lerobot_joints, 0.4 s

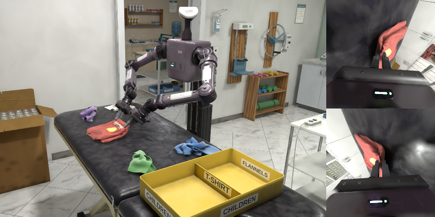R joints 44 53 -82 106 -7 -37 4, 545 -118 895, 69 28 -67, -71 7 -70, 7. L joints 46 40 -80 98 -13 -34 0, 559 29 895, 63 -40 -67, 71 -7 71, 8. Torso joints 812. Base. Camera 1451 1521 1576, -59 -75 -31, -79 62 2
{"right_j1.pos": 43.8, "right_j2.pos": 52.6, "right_j3.pos": -81.7, "right_j4.pos": 106.1, "right_j5.pos": -6.7, "right_j6.pos": -37.4, "right_j7.pos": 4.4, "right_grip.pos": 6, "left_j1.pos": 45.5, "left_j2.pos": 40.3, "left_j3.pos": -79.6, "left_j4.pos": 98.2, "left_j5.pos": -13.4, "left_j6.pos": -34.0, "left_j7.pos": -0.3, "left_grip.pos": 7, "t1.pos": 812.4, "forward.pos": 0.0, "left.pos": 0.0, "turn_left.pos": 0.0}

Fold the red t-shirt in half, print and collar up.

{"right_j1.pos": 40.6, "right_j2.pos": 53.8, "right_j3.pos": -84.1, "right_j4.pos": 108.4, "right_j5.pos": -1.8, "right_j6.pos": -38.3, "right_j7.pos": 2.2, "right_grip.pos": 5, "left_j1.pos": 43.7, "left_j2.pos": 42.1, "left_j3.pos": -82.7, "left_j4.pos": 101.1, "left_j5.pos": -10.5, "left_j6.pos": -35.5, "left_j7.pos": -0.6, "left_grip.pos": 5, "t1.pos": 813.0, "forward.pos": -0.1, "left.pos": 0.0, "turn_left.pos": 0.0}
